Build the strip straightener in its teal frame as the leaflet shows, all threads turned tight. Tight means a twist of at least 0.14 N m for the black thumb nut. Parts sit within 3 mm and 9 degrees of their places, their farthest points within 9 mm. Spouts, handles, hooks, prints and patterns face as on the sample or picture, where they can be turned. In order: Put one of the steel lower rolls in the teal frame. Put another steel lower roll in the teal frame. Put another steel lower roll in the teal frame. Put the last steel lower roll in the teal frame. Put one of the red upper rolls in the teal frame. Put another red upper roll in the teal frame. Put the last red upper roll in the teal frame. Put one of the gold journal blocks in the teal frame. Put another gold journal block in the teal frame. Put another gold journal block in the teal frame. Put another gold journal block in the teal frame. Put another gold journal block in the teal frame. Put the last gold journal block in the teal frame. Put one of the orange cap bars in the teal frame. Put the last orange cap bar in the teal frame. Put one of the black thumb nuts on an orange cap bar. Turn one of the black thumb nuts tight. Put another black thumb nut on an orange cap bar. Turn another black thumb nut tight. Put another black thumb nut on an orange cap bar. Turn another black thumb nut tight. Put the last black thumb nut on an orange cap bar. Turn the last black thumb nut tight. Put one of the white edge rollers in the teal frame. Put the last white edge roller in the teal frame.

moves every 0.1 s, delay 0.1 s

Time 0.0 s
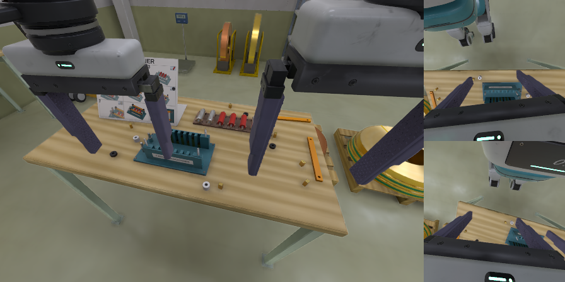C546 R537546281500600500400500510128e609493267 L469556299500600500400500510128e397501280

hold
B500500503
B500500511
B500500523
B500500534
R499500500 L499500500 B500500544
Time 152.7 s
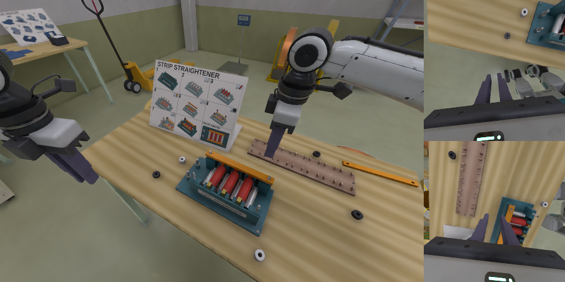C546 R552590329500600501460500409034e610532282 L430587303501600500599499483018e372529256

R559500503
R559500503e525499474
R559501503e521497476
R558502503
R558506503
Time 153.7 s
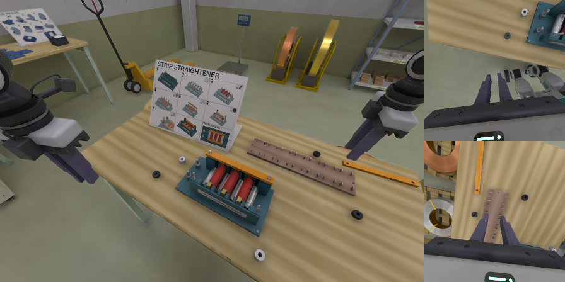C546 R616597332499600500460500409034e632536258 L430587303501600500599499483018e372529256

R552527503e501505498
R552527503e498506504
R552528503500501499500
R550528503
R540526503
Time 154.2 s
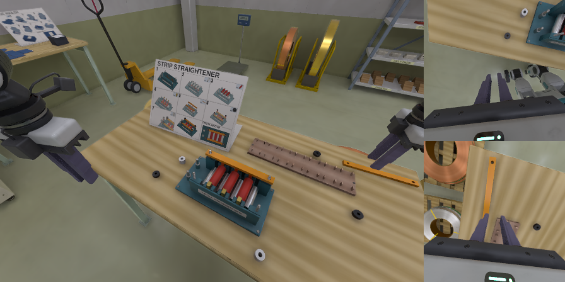C546 R645612333499600500459499409034e631540260 L430586303500600500599500484018e372529256

R529521503
R515513502
R504506502
R500502502
R500501501
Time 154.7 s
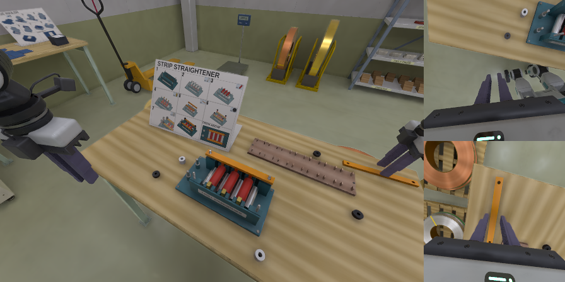C546 R659622333500600500459500409034e626545267 L430587303500600500599500483018e372529256

hold
hold
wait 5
R501500500
hold
hold
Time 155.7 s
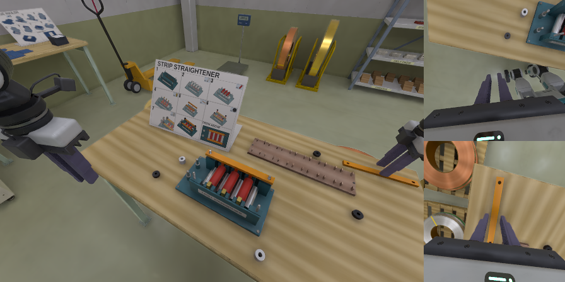C546 R659622334500600500459500409034e626545267 L430587303500600500599500483018e372529256

hold
R500504500
R500507500
R501510500
R501511500
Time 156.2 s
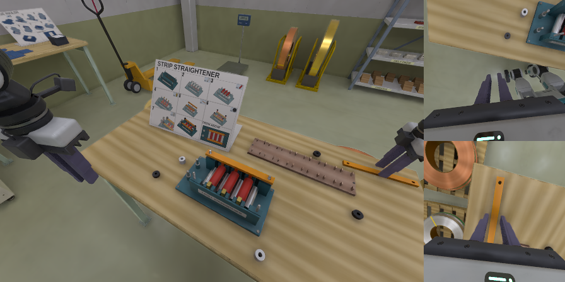C546 R659624334500600500459500409034e625545267 L430587303500600500599500483018e372529256

R500509501
R500505501
hold
R500501500
R500501500500500500466
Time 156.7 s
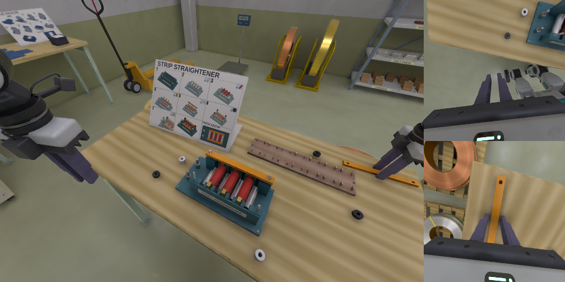C546 R659627334500600500459500409034e624547269 L430587303500600500599500483018e372529256

hold
hold
hold
hold
hold
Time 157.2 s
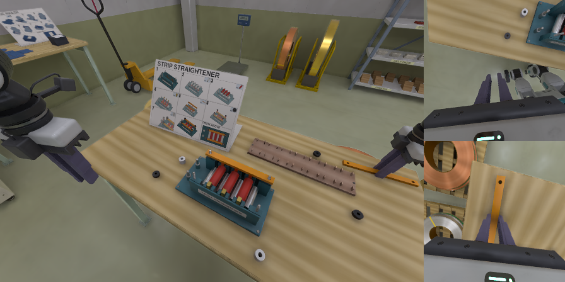C546 R659628334500600500459500409020e624548269 L430587303500600500599500483018e372529256

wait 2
R500496500
R499490499
R493475498
R485462497
R473455495e518478477
R463455493500501501500
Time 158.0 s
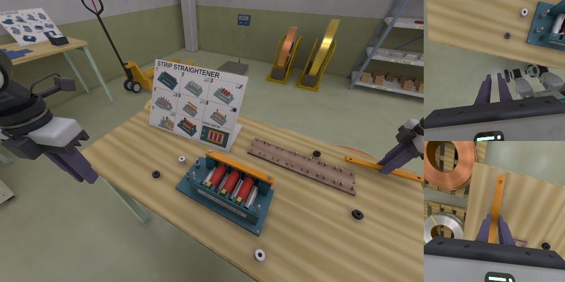C546 R656618333501600500459500409020e629543263 L430587303500600500599500483018e372529256

R456459491
R452465490
R447474490499501501500
R444484489
R442493489500501501500e502498498
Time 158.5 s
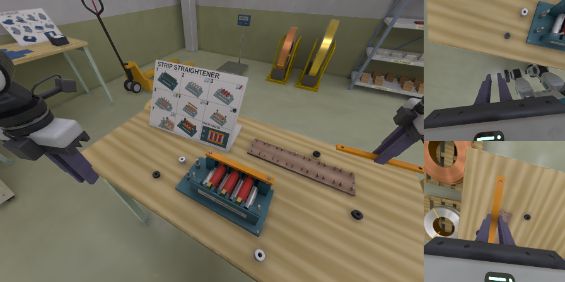C546 R632599328501600500457501410020e635536253 L430587303500600500599500483018e372529256

R440498488e500498502
R439499488e496499508
R440499489499501501500e494500513
R440499489e491500517
R440500489e489500520
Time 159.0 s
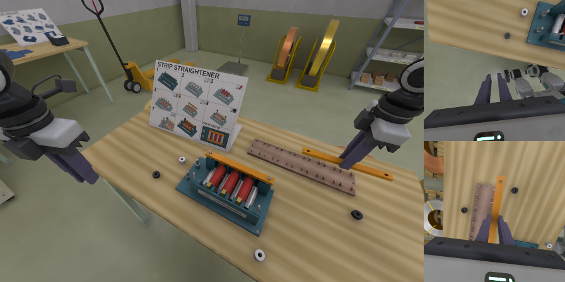C546 R600597322501600500455501411020e634536255 L430587303500600500599500483018e372529256

R440500488500501501500e486500523
R440499488e483500526
R441499489500501501500e479500529
R442499489e475499529
R442499488499501501500e472498530
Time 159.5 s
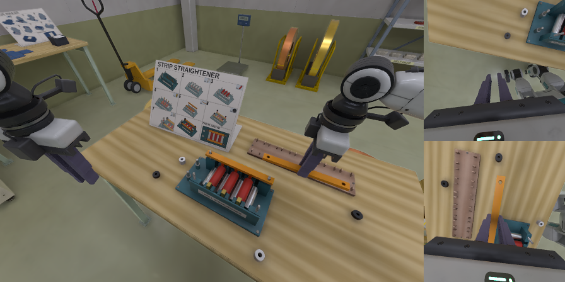C546 R567597315500600500454501411020e625536268 L430587303500600500599500483018e372529256

R441499488e466500532
R441499488500501500500e462498531
R442499488
R443499489500501501500
R445499490
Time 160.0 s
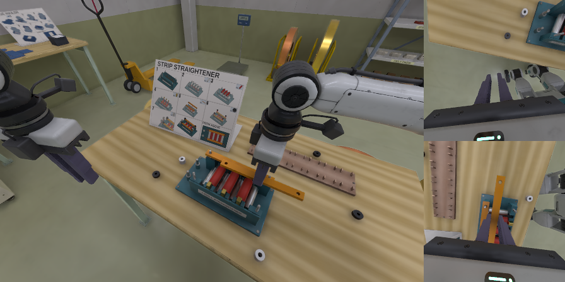C546 R535597309501600500452500412020e605534286 L430587303500600500599500483018e372529256

R456500491500501501500
R469501493
R485502497
R495503499
R500503500
